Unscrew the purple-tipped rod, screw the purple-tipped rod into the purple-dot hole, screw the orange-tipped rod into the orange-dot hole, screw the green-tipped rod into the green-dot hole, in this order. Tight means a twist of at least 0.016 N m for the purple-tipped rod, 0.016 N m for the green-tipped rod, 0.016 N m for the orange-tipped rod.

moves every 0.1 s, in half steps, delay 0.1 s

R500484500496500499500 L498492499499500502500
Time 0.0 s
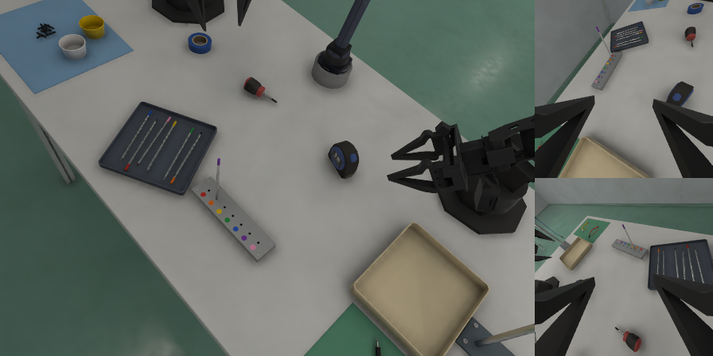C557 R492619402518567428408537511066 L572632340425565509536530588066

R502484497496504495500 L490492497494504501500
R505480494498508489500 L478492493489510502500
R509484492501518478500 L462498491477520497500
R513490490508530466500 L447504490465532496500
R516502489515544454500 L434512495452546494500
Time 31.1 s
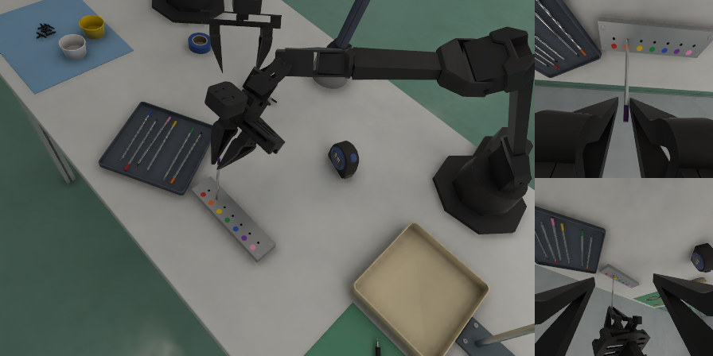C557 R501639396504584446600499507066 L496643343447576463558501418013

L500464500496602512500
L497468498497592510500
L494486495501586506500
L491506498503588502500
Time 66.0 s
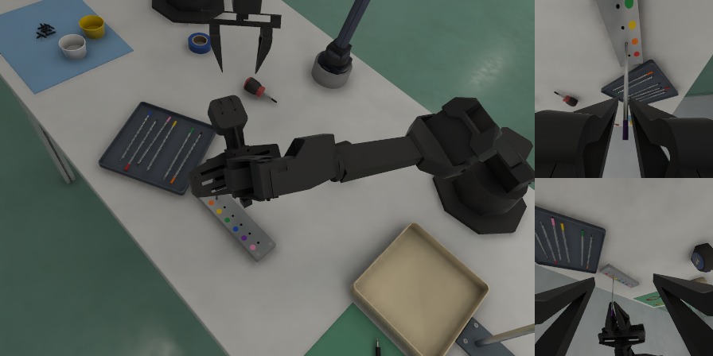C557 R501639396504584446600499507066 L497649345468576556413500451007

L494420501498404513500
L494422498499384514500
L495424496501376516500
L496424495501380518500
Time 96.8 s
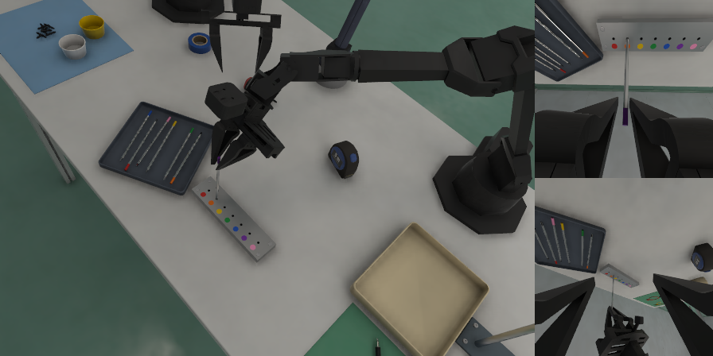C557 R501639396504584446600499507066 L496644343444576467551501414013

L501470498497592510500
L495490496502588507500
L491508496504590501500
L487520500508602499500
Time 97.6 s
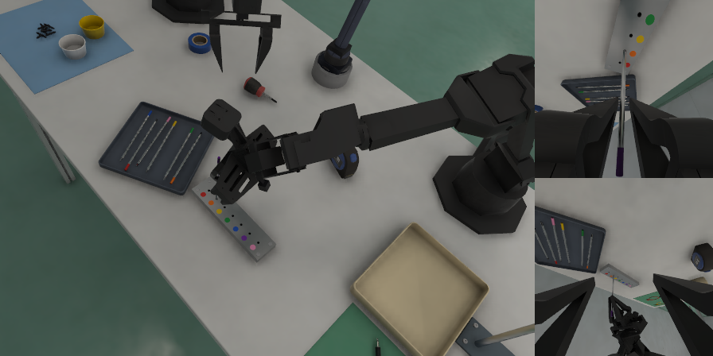C557 R501639396504584446600499507066 L495652344448579534446500416013

L505442504503574512500
L504444501500544510500
hold
hold
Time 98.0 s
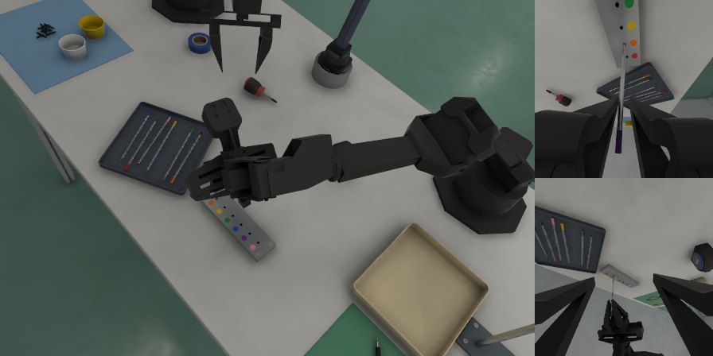C557 R501639396504584446600499507066 L496647345468576556413500451013

hold
L500458503498490509487
L499440504498476513500
L500428503496448515500
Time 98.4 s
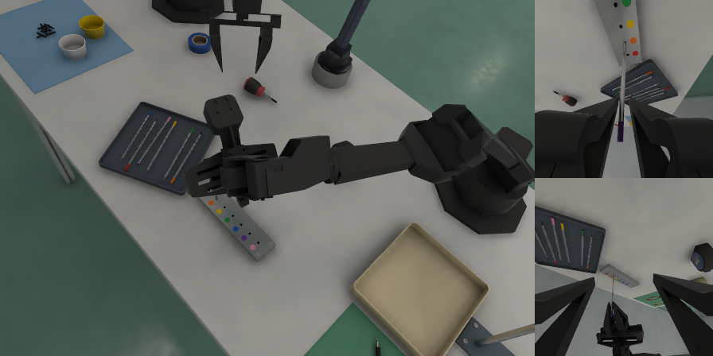C557 R501639396504584446600499507066 L496649345469576557413501451007

L497418500495420516500
L497418498498398516500
L498420496501388516500
L498422496500388517500
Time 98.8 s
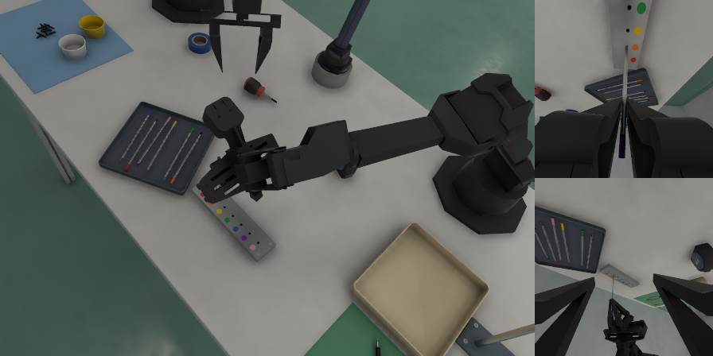C557 R501639396504584446600499507066 L496649344450577538441501420003

L501422496500398517500
L501420498498420519500
L502420501497444520500
L502420504496468519500
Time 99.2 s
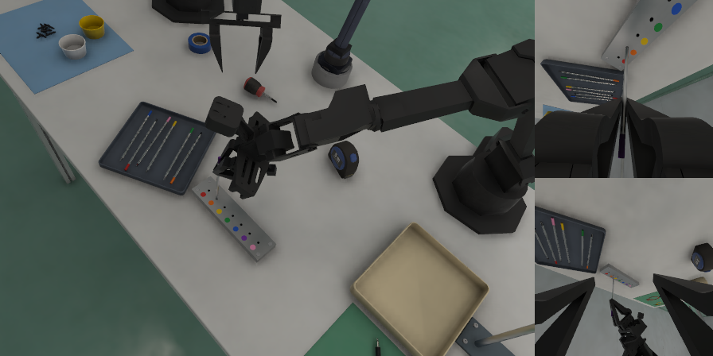C557 R501639396504584446600499507066 L495649343436577507492502400003

hold
hold
hold
L499448502498510509510
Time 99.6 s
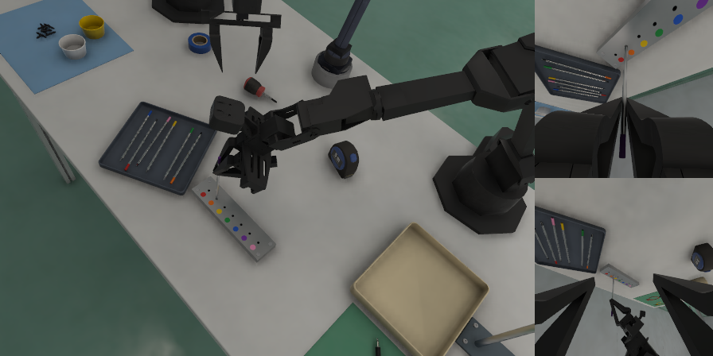C557 R501639396504584446600499507066 L495649343435576499502500400003

L494472498500522503500
L494488498500544500500
L492498497501566498500
L493512500502592497500
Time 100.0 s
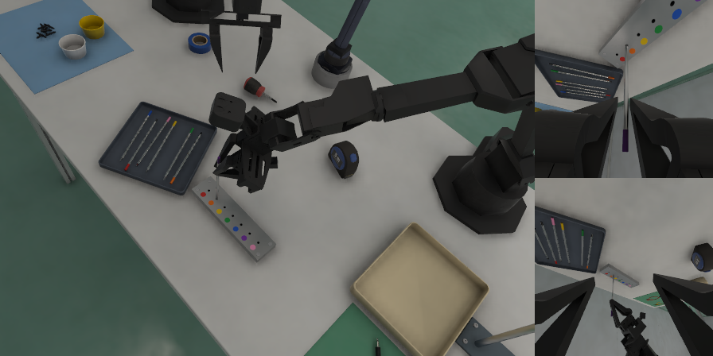C557 R501639396504584446600499507066 L495648344436577508486499401013

L494506505506610499500
L495490506508616503500
L500476507508610506500
L506458505506588509500
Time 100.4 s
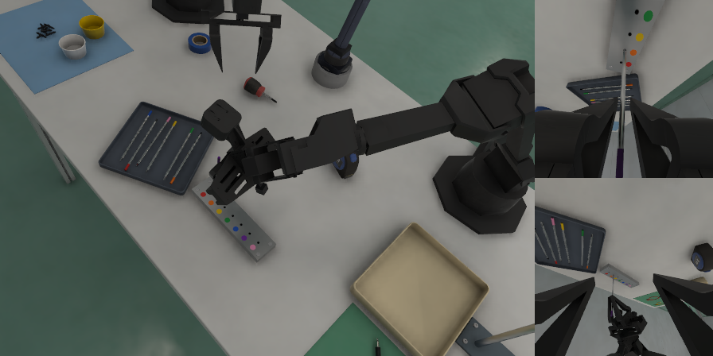C557 R501639396504584446600499507066 L495652344450578538440500420013

L508446503502564511500
L506450502
L502460501500518507500
hold
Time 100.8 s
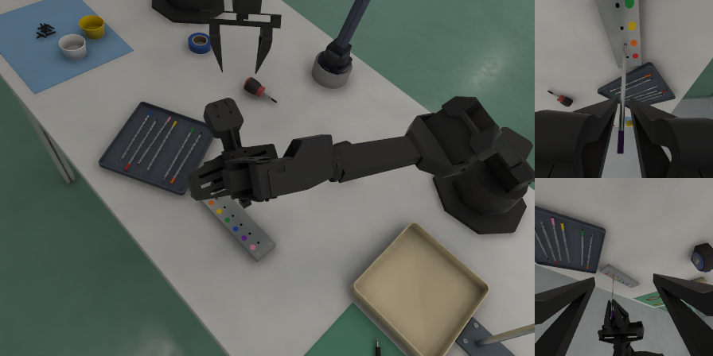C557 R501639396504584446600499507066 L496648345468576556413499451013

hold
L499456502500488507486
L498438503497470510500
L499428502499440512500
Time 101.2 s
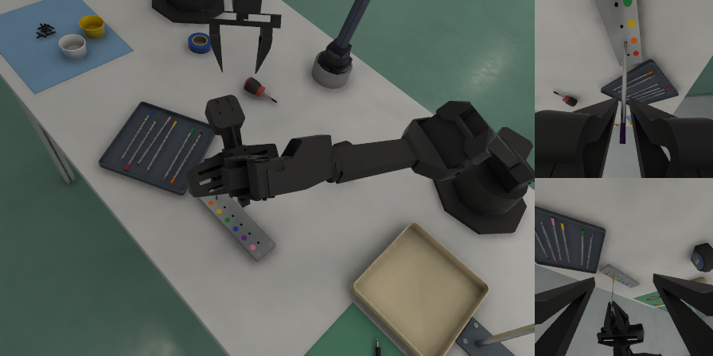C557 R501639396504584446600499507066 L496648345469576557412500452008

L497420500498416513500
L497422498499396514500
L498422496498388516500
L500422497498388516500
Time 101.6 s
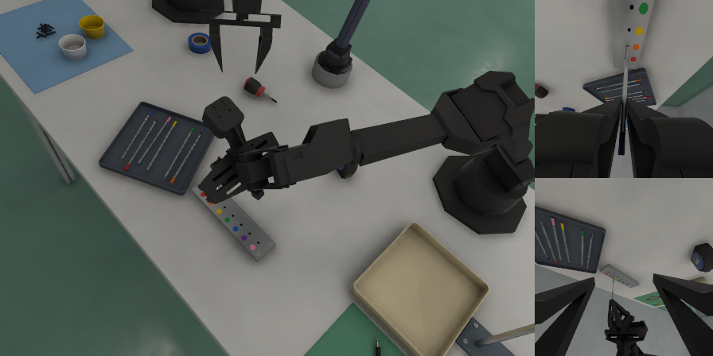C557 R501639396504584446600499507066 L496649344449577537443502418003

L501422496498394516500
L501422498498402516500
L500426500498410516500
L498444499496412512500
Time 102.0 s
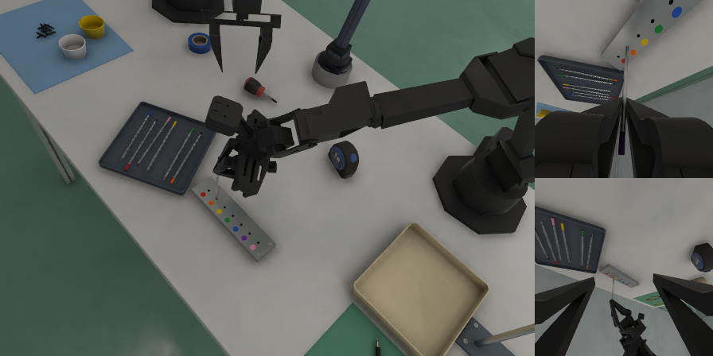C557 R501639396504584446600499507066 L495649343437578506494502400003

L496460499496410509500
L497462498495404506500
L495468496494398505500
L498478493493396502500
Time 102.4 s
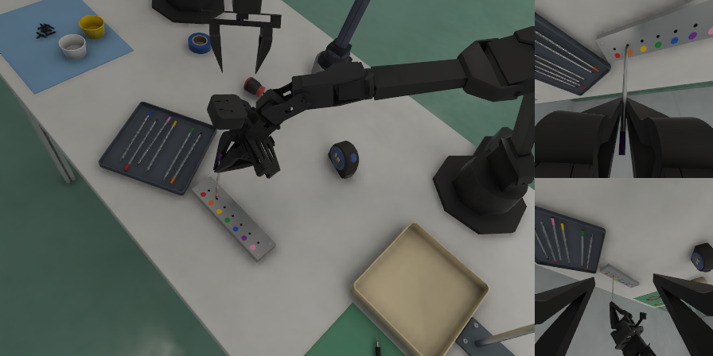C557 R501639396504584446600499507066 L496646343444577470551504414003

L500476493493400502500
L501470496495422504500
L501464498496448505500
L500448500498472506500
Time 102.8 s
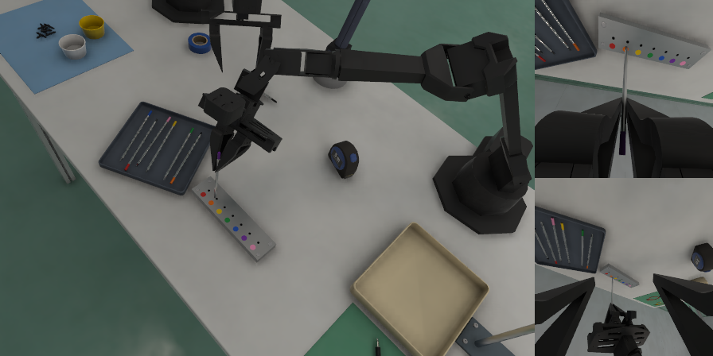C557 R501639396504584446600499507066 L496645342466576445587502450003

L500434500500488510500
L500438500
hold
hold
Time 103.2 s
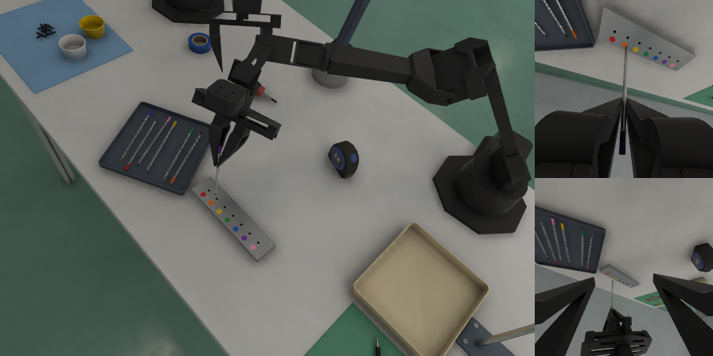C557 R501639396504584446600499507066 L496642342470576442590503457003

L497456500
hold
hold
hold
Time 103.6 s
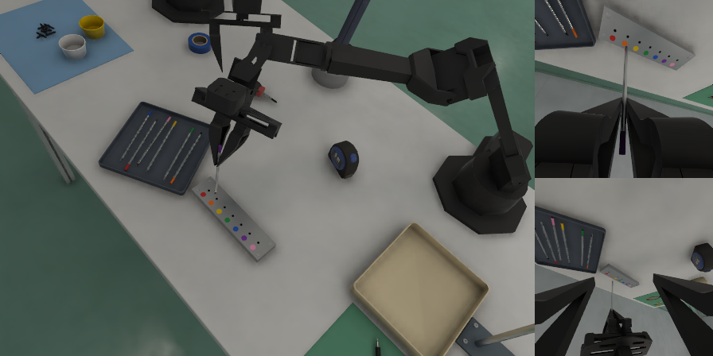C557 R501639396504584446600499507066 L496641342470576442590503457003

hold
L504446498502502511500
L510432493502504511500
L517424488506516509500
L521414479507532508500
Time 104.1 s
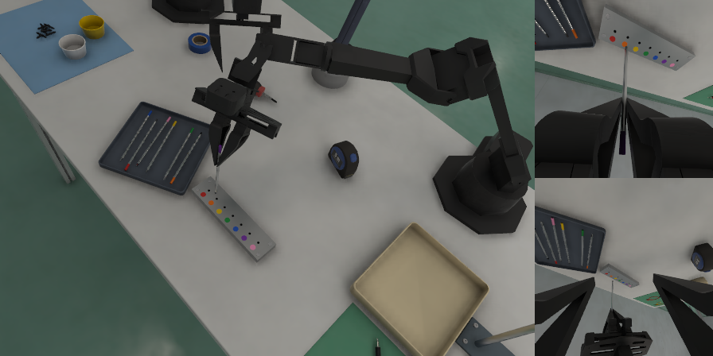C557 R501639396504584446600499507066 L497642342470577443590502456003

L530418467509552504500
L541428459509570502500
L553440450506584505500
L561450443503590512500
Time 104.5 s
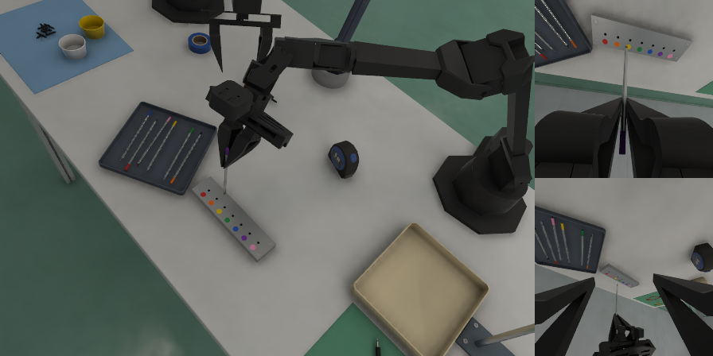C557 R501639396504584446600499507066 L501638338460581457573500432003

L563460443497582520500
L562466444492566527500
L552470454490546530500
L541470463491528526500
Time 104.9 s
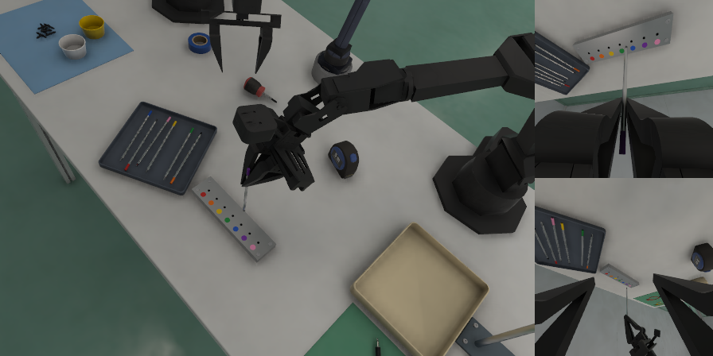C557 R501639396504584446600499507066 L510640329442579479535501406003

L525468474493514520500
L514466485
hold
hold
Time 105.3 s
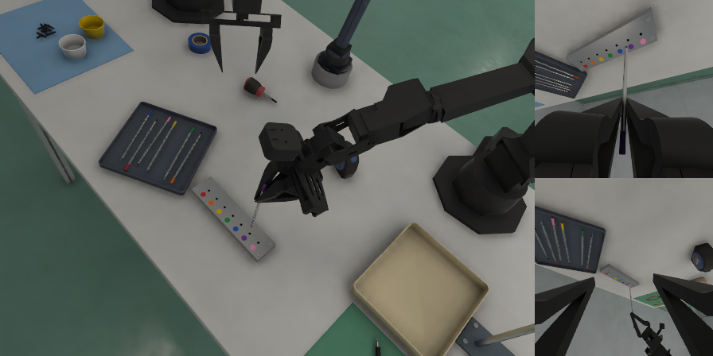C557 R501639396504584446600499507066 L514642326437576483526500404003

hold
L500454497
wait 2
L495470494498500509500
L490486490499500504500
L488496489500500503500
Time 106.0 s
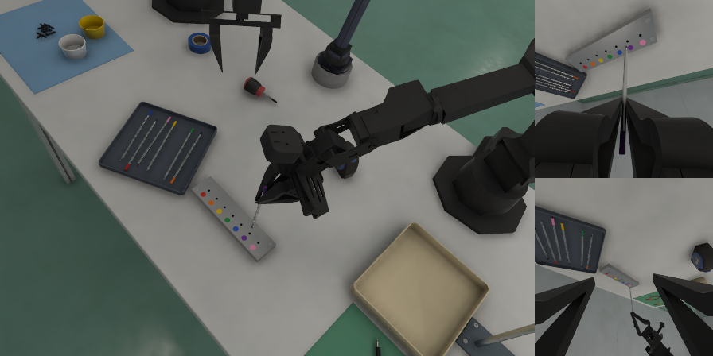C557 R501639396504584446600499507066 L514642325436575483526501404003

L487504488500500500500
L486508489501498498500
L487506490501498498500
L488500493
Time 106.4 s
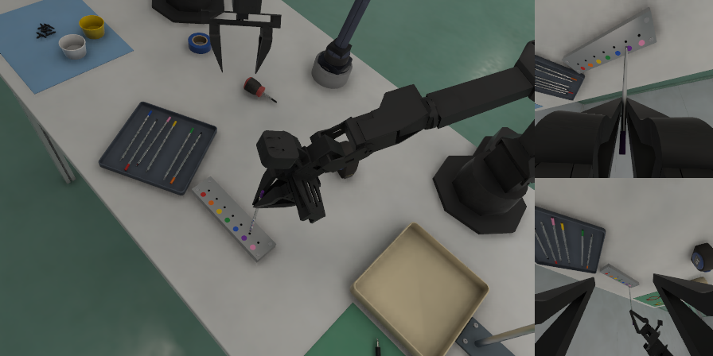C557 R501639396504584446600499507066 L513645324438576484526501404003

L490496493502500501500
hold
L494486495
hold
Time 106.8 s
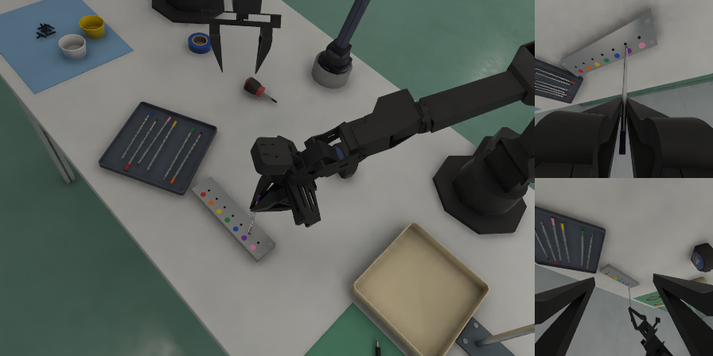C557 R501639396504584446600499507066 L513647324439578484526501404003

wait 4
L493486502
L492486507499502502500
L492488507
L492490507
L490488503
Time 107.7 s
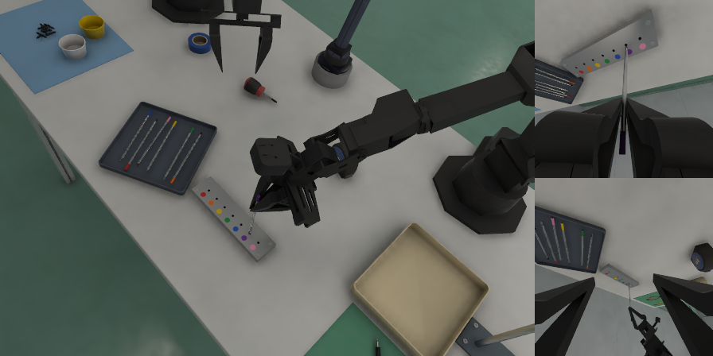C557 R501639396504584446600499507066 L513647324439578485526502404003

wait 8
L494484498
L496486495499498504500
L498486493
hold
L498488493
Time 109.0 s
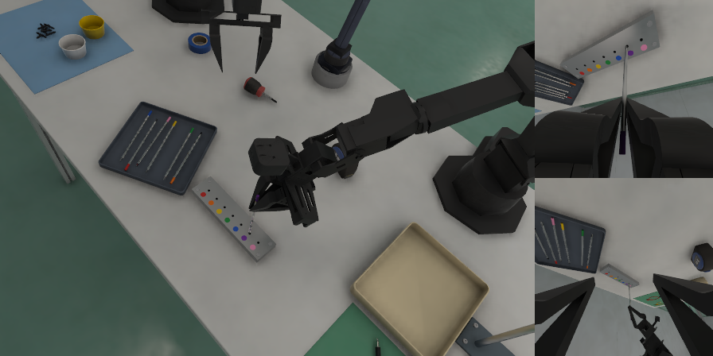C557 R501639396504584446600499507066 L512648325440578485526502403003

hold
hold
L498488496499500502500
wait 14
L498488496
L500488497499500502500
L501488496500500500500
L502490497
hold
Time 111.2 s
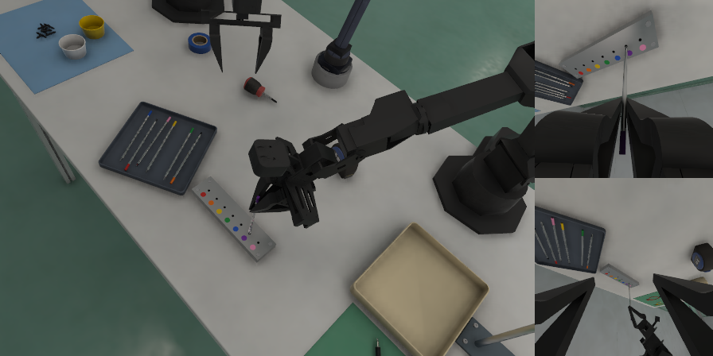C557 R501639396504584446600499507066 L513648324440578485526502404003

hold
L502490497
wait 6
L501470496498500503500
L500450497497500508500
L500444497
hold
L496458499496500505500
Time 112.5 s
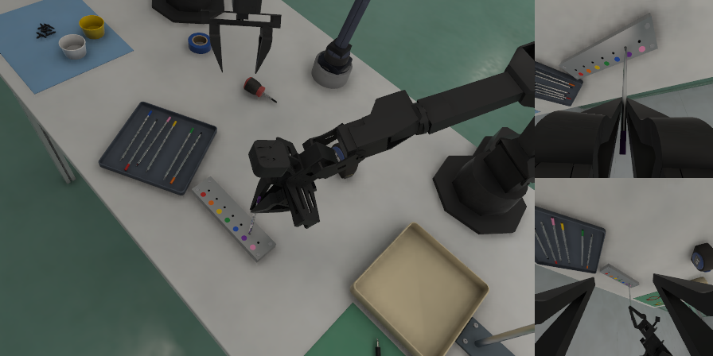C557 R501639396504584446600499507066 L513648324441579485527502404003

L492472501496500502500
L490476503
L489480504
hold
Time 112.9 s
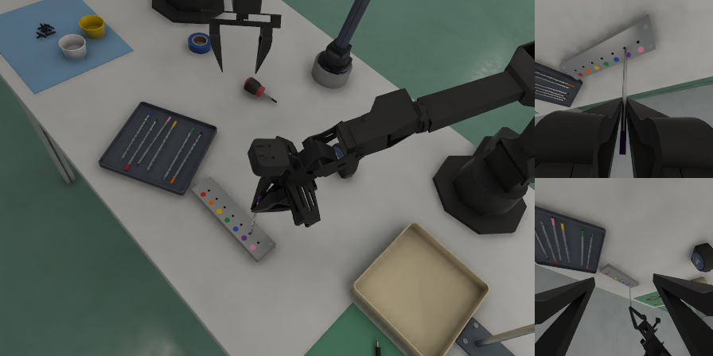C557 R501639396504584446600499507066 L513647324442580484527501404003

L492484501498500503500
hold
hold
hold
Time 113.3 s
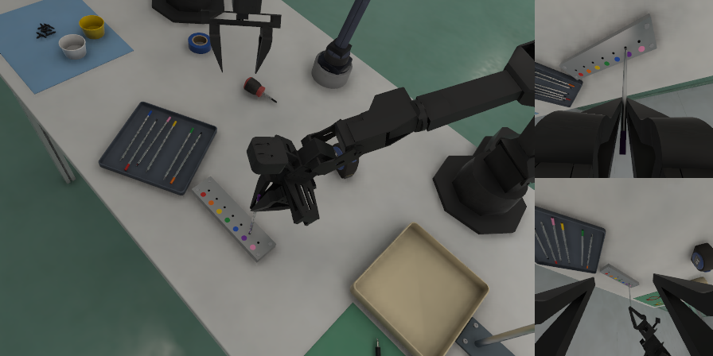C557 R501639396504584446600499507066 L513647324442580484527500404003

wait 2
L492486501
L492488501
L490488500
L490488500
